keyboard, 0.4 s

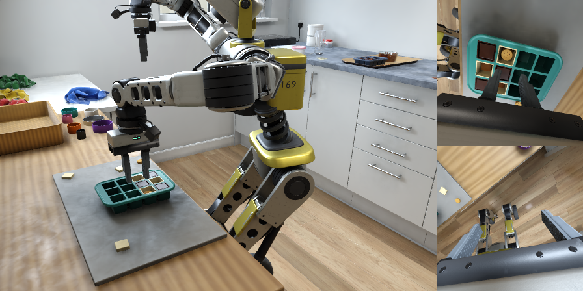R -255 183 1263, 0 100 0, -16 0 99, 110. L -202 406 798, 0 100 0, -86 0 -52, 33. Base. Camera 480, 0 38 93, 100 1 0

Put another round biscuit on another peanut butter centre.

L> a65 f7 w42
